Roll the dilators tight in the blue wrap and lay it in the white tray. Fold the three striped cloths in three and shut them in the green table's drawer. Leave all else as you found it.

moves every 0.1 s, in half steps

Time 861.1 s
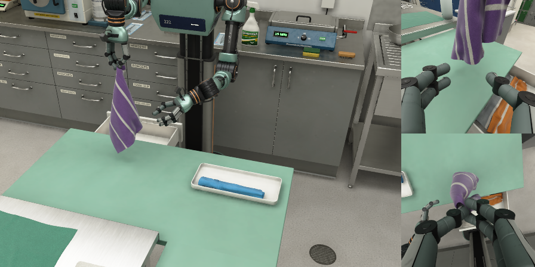C533 R425666608495599489410501544000t500494644i512503647m488500645e427634690 L460724612415536462460500591053t500536646i512466647m488466647e532718710

R500500506500512500500 L496498501498500507500
R500498506498512501500 L496498501497500505500
R500498506498514501500 L494496502497500505500
R500500506500514500500 L494496502498500507500
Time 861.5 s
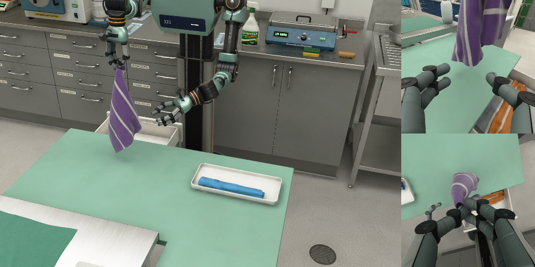C533 R425666608494599489415501553000t500494644i512503647m488500645e427635690 L459724612413532462460500591053t500536646i512466647m488466647e532718710

R500498506500514500500 L496496501496500508500
R500498506500514500500 L496496501496500506500
R502498506500512500500i500479488 L496496501497500505500
R500498506499512498500 L496494501497500505500
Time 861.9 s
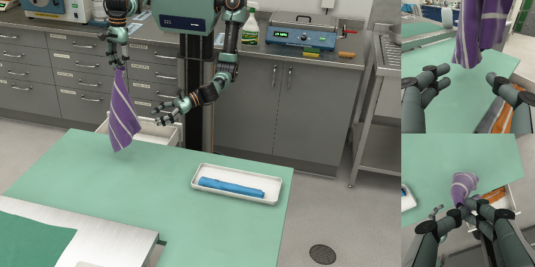C533 R426666608493599490420500560000t500494644i512503647m488500645e428631690 L459723612412527461460500591053t500536646i512466647m488466647e532718711

R501498508499510498500 L498496501497500505500
R498498507500508500500 L499496503
hold
L499496503
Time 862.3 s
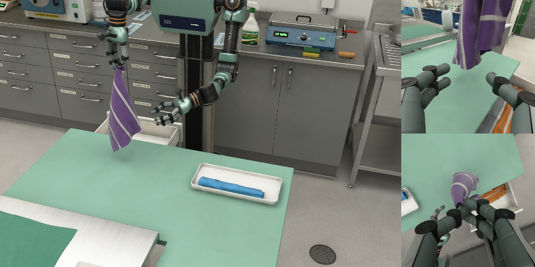C533 R426666608493599491423501564000t500494644i512503647m488500645e428629690 L458723612411525461460500591053t500536646i512466647m488466647e532718711

R501500508498502501500 L499498503499500503500
hold
L501498502500500500500
hold
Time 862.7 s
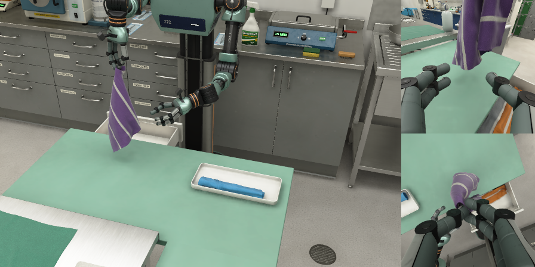C533 R426666608493599490424501565000t500494644i512503647m488500645e428632690 L458723611411524461460500591053t500536646i512466647m488466647e532718711

hold
hold
hold
L499498503
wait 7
L499498503
hold
hold
hold
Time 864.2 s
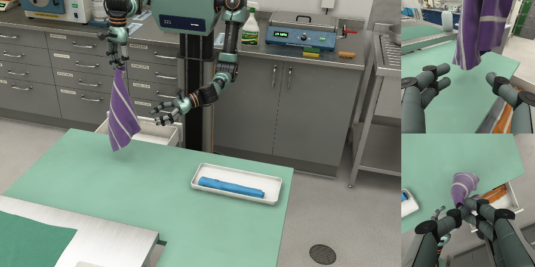C533 R426666608493599490424501565000t500494644i512503647m488500645e428632690 L458723612411524461460500592053t500536646i512466647m488466647e532718711

L496498501
L494498500
L489498497
L482500496
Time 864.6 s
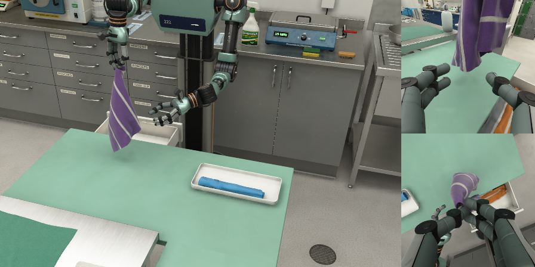C533 R426666608493599490424501565000t500494644i512503647m488500645e428632690 L456723611411524461460500592053t500536646i512466647m488466647e531718710

L475502494
L472502490
L471502489498502501500
L469502489
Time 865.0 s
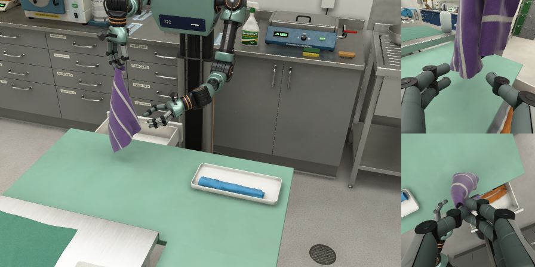C533 R426666608493599490424501565000t500494644i512503647m488500645e428632690 L451724609411524461460500592053t500536646i512466647m488466647e527716708

L470502491
L472502490
L471500489501500502500
L470500491
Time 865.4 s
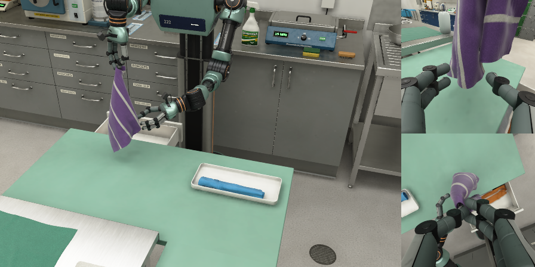C533 R426666608493599490424501565000t500494644i512503647m488500645e428632690 L444725606410523462461500592053t500536646i512466647m488466647e522714704

L474502492
L479502494
L486498496498500501500
L494498500
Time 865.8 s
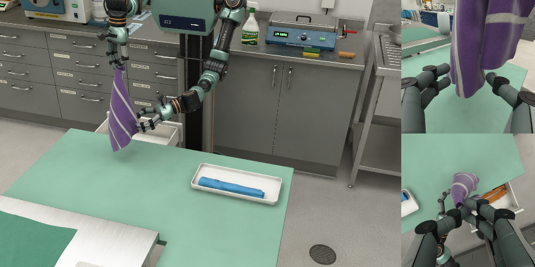C533 R426666608493599490424501565000t500494644i512503647m488500645e428632690 L440725604410522462461500592053t500536646i512466647m488466647e519712702

hold
L499498503
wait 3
L499498503t500494500i500506500m500506500
L497498503
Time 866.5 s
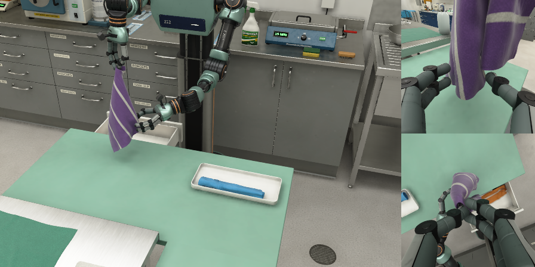C533 R426666608493599490424501565000t500494644i512503647m488500645e428632690 L439726604410522462461500592049t500533646i512468647m488468647e519712702

L495498504
L495498504t500494500i500506500m500506500
Lt500494500i500506500m500506500
Lt500494500i500506500m500506500
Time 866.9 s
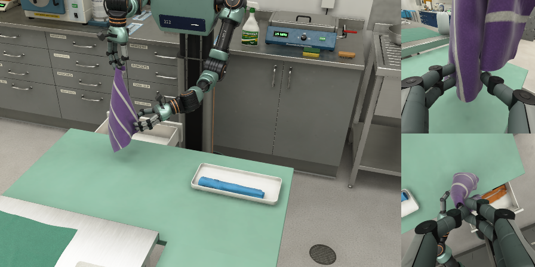C533 R426666608493599490424501565000t500494644i512503647m488500645e428632690 L439726604410522462461500592037t500527646i512474647m488474647e518712702

Lt500494500i500506500m500506500
L501498502t500494500i500506500m500506500
Lt500494500i500506500m500506500
Lt500494500i500506500m500506500
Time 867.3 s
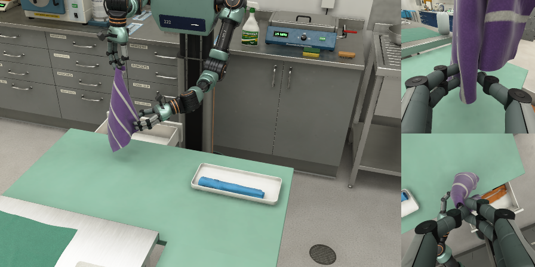C533 R426666608493599490424501565000t500494644i512503647m488500645e428632690 L439726604410522462461500592021t500519646i512481647m488481647e518712702

Lt500494500i500506500m500506500
Lt500494500i500506500m500506500
Lt500494499i500506499m500506499
Lt500494499i500507499m500506499
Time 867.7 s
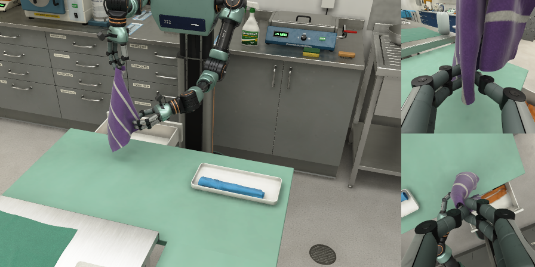C533 R426666608493599490424501565000t500494644i512503647m488500645e428632690 L439726604410522462461500592007t500512645i512488647m488488647e518712702

Lt500495500i500506500m500506500
Lt500496500i500505500m500505500
Lt500496500i500505500m500505500
Lt500495500i500506500m500506500
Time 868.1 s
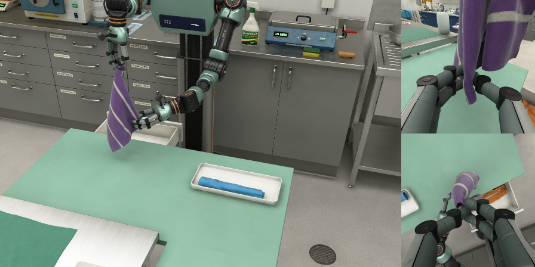C533 R426666608493599490424501565000t500494644i512503647m488500645e428632690 L439726604410522462461500592000t500509646i512493647m488492647e518712702

Li500506500
Lt500498499i500507499m500507499
Lt500488494i500510495m500511495
Lt500477488i500518491m500518491
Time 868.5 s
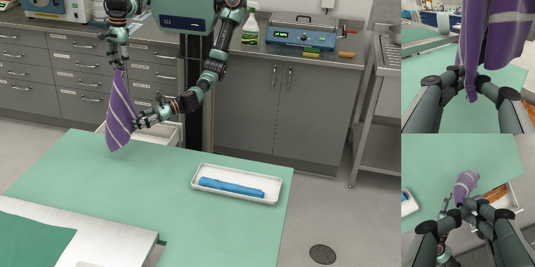C533 R426666608493599490424501565000t500494644i512503647m488500645e428632690 L439726604410522462461500592000t500509647i512496648m488495648e518712702

Lt500470482i500523487m500523487
hold
hold
Li500521488
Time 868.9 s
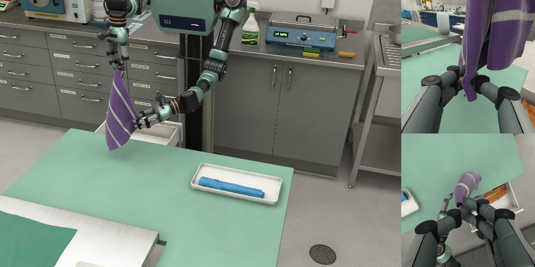C533 R426666608493599490424501565000t500494644i512503647m488500645e428632690 L439726604410522462461500592000t500508646i512497647m488495648e518712702

hold
hold
hold
hold
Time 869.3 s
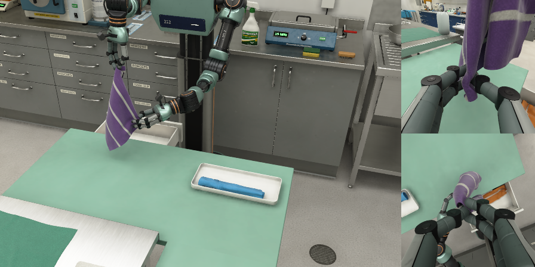C533 R426666608493599490424501565000t500494644i512503647m488500645e428632690 L439726604410522462461500592000t500508646i512497647m488495648e518712702

hold
hold
hold
hold
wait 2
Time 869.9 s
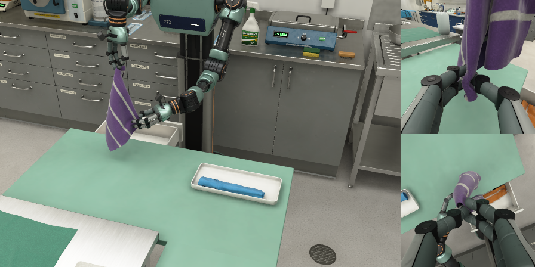C533 R426666608493599490424501565000t500494644i512503647m488500645e428632690 L439726604410522462461500592000t500508646i512497647m488495648e518712702

hold
hold
hold
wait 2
R498498507500498500500 L501496502499502498500
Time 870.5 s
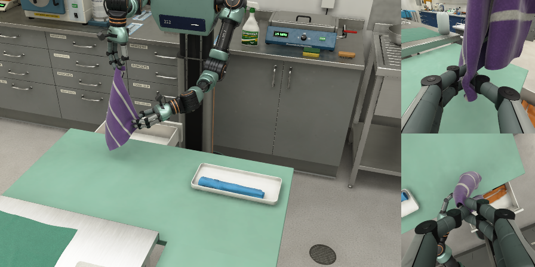C533 R426666608493599490424501565000t500494644i512503647m488500645e428632690 L439726604410522462461500592000t500508646i512497647m488495648e518712702

L503494501
R496498508500494500500 L504490501501502496500
R497500509501490502500 L504488501500502494500
R494500508499488503500 L506484498497502492500
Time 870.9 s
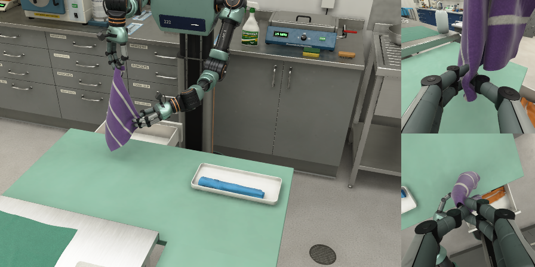C533 R425666608493599490421500561000t500494644i512503647m488500645e428632690 L439725604410525463462501593000t500508646i512497647m488495648e518711701

R492500509499486503500 L508482499497502491500
R490500509499482503500 L510480499499504490500
R490500508499480504500 L510480499498504488500
R490500508499480504500 L512478498498504488500
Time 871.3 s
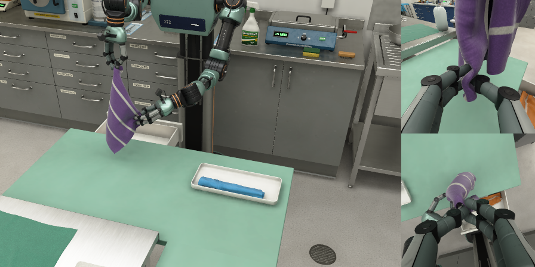C533 R423666608492599488414499551000t500494644i512503647m488500645e427638689 L441721603412531465465506593000t500507646i512497647m488495648e518710699

R492500507499482504500 L510478499498504488500
R492502509499480504500 L510480499498506488500
R492502507499480504500 L510480499498506488500
R492502507499480503500 L512480498498504488500
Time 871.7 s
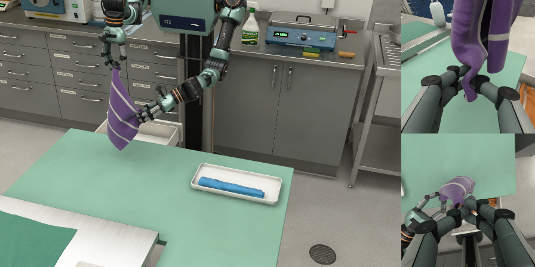C533 R421667609490599487407496536000t500494644i512503647m488501645e427643689 L444717602414539468469510595000t500507646i512497647m488495648e519709696

R492502507499480503500 L512480498498504488500
R492502507499480504500 L510482499498504488500
R492502507499482504500 L512482498498504488500
R492502507497482505500 L512482498498504488500
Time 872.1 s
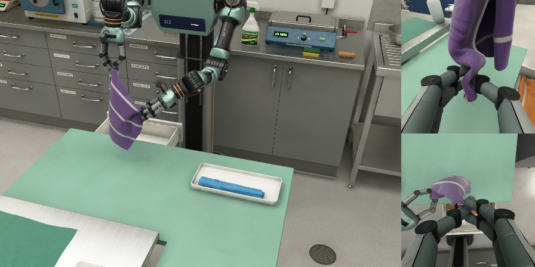C533 R420668609490598485403494524000t500494644i512502647m488501645e427646689 L446714601416546469473514595000t500507646i512497647m488495648e519707693

R492504507499480503500 L512484498500504487500
R494504508499480503500 L510484499498504488500
R492502509499480504500 L510482499498504486500
R494504508499480504500 L510484499498504486500
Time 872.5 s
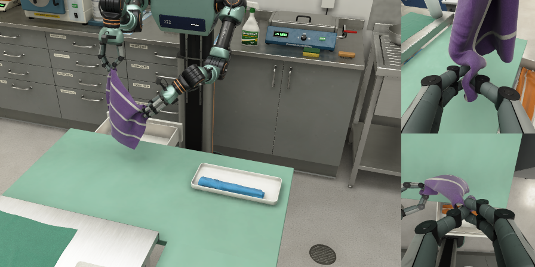C533 R418669610490598482401492510000t500494644i512502647m488501645e426651690 L449712600420553471477517596000t500507646i512497647m488495648e518704690

R494504506499480504500 L512482498498504488500
R494506506499480504500 L513484500498504488500
R494504506499480504500 L513484500498506488500
R492506507499480503500 L512484498498506488500
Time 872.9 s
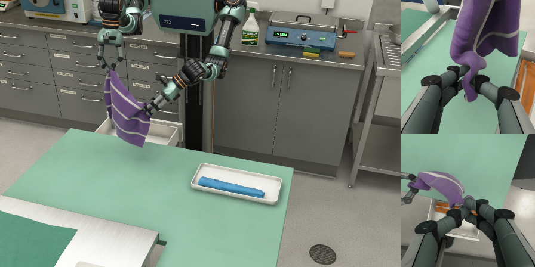C533 R416670611490597480401488494000t500494644i512502647m488501645e426655690 L452708600425561474483520596000t500507646i512497647m488495648e518702687

R492508507499480503500 L512484498498504488500
R494508506499480504500 L513484500498504488500
R494510506499480504500 L513484500498504488500
R494508506497480505500 L515484499498504488500
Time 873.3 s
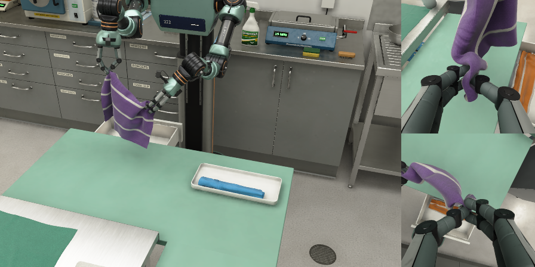C533 R415673611490597478403486479000t500494644i512502647m488501645e426658691 L454705599430566475487523596000t500507646i512497647m488495648e518699684

R494510506499480503500 L515486499498504488500
R494510506499480503500 L513488500498504488500
R494510506499480504500 L512486498498504486500
R494510506499480504500 L511488501498504486500
